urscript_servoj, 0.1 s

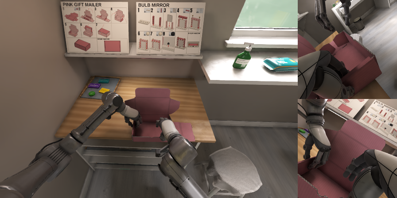R joints -1 12 -44 122 -22 -61 40, 505 -41 886, 35 19 -92, 91 17 38, 45, tips 13 19 134, 25 80 135, 6 81 135, -11 82 131. L joints 30 25 -29 93 67 -83 -53, 585 117 810, -1 0 -100, 5 100 0, 7, tips 17 -43 133, 25 -67 135, 7 -66 134, -11 -65 131. Torso joints 791. Base. Head 2 45. Camera 136 3 1492, 71 3 -71, 4 -100 0
servoj([-0.0113, 0.2103, -0.7674, 2.1329, -0.3800, -1.0605, 0.7022]) # right
rq_move(144) # right
set_thumb([0.013, 0.019, 0.134]) # right
set_index([0.025, 0.080, 0.135]) # right
set_middle([0.006, 0.081, 0.135]) # right
set_ring([-0.011, 0.082, 0.131]) # right
servoj([0.5201, 0.4364, -0.5114, 1.6159, 1.1732, -1.4438, -0.9337]) # left
rq_move(239) # left
set_thumb([0.017, -0.043, 0.133]) # left
set_index([0.025, -0.067, 0.135]) # left
set_middle([0.007, -0.066, 0.134]) # left
set_ring([-0.011, -0.065, 0.131]) # left
set_torso([0.791])
set_base([0.000, 0.000, 0.0000])
set_head([0.0395, 0.7801])

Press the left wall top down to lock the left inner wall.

servoj([0.0251, 0.2118, -0.8961, 2.0393, -0.5592, -1.0069, 0.7996]) # right
rq_move(172) # right
set_thumb([0.013, 0.021, 0.134]) # right
set_index([0.025, 0.081, 0.135]) # right
set_middle([0.007, 0.081, 0.135]) # right
set_ring([-0.011, 0.081, 0.131]) # right
servoj([0.5206, 0.4359, -0.5118, 1.6143, 1.1731, -1.4433, -0.9347]) # left
rq_move(255) # left
set_thumb([0.013, -0.049, 0.131]) # left
set_index([0.024, -0.064, 0.134]) # left
set_middle([0.007, -0.065, 0.134]) # left
set_base([0.000, 0.000, -0.0001])
